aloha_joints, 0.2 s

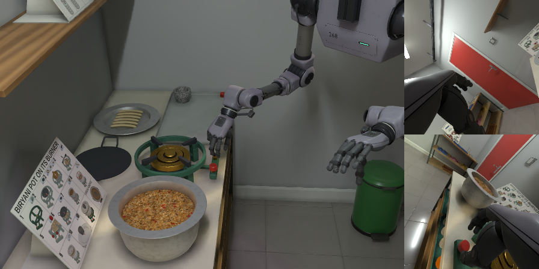R joints -17 11 111 16 -55 -14, 393 -302 131, 5 -5 -100, 96 27 4, 46, tips 15 16 124, 23 77 125, 5 77 125, -11 40 64, -27 38 58. L joints -10 15 132 0 -45 0, 496 322 400, 65 17 -74, -76 20 -62, 96, tips 15 12 123, 26 -105 124, 5 -106 125, -16 -106 122, -40 -102 103. Torso joints 587. Base. Camera 1395 884 1122, -53 -68 -51, -78 63 -4
[-0.175, 0.260, 2.302, -0.003, -0.780, -0.001, 1.00, 0.015, 0.012, 0.123, 0.026, -0.105, 0.124, 0.005, -0.106, 0.125, -0.016, -0.106, 0.122, -0.040, -0.102, 0.103, -0.291, 0.188, 1.937, 0.273, -0.960, -0.249, 0.48, 0.015, 0.016, 0.124, 0.023, 0.077, 0.125, 0.005, 0.077, 0.125, -0.011, 0.040, 0.064, -0.027, 0.038, 0.058, 0.587, 0.000, 0.000, 0.000]

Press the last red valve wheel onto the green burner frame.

[-0.176, 0.258, 2.302, -0.004, -0.779, -0.001, 1.00, 0.015, 0.012, 0.123, 0.026, -0.105, 0.124, 0.005, -0.106, 0.125, -0.016, -0.106, 0.122, -0.040, -0.102, 0.103, -0.295, 0.190, 1.947, 0.279, -0.967, -0.256, 0.48, 0.015, 0.016, 0.124, 0.023, 0.077, 0.125, 0.005, 0.078, 0.125, -0.011, 0.040, 0.066, -0.027, 0.038, 0.059, 0.587, 0.000, 0.000, 0.000]
